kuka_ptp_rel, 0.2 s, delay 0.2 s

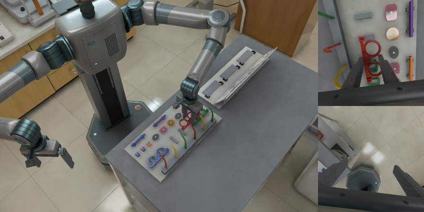R joints 113 73 -98 109 -79 100 -103, 503 -469 266, 0 1 -100, -64 -77 0, 128. L joints 98 35 -114 107 91 -69 -10, 577 174 65, 0 0 -100, -99 -17 0, 41. Torso joints 739. Base. Camera 1179 -359 1316, -50 30 -81, 59 80 -7

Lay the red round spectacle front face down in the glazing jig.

L: PTP_REL {A1 1.22, A2 6.09, A3 -1.50, A4 1.80, A5 -0.58, A6 -0.13, A7 -4.28}
L: GRIP(1.8)
